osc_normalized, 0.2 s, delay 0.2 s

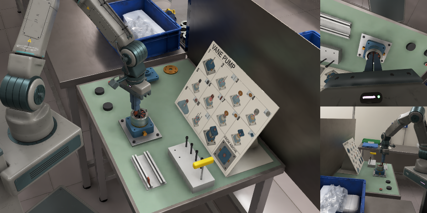R 347 -218 128, 0 0 -100, 7 100 0, 3. Base. Camera -439 -954 1047, 60 47 -65, 63 -78 1

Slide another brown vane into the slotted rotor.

[0.001, -0.003, -0.021, 0.000, 0.000, 0.000, 1.00, 0.000, 0.000, 0.000]
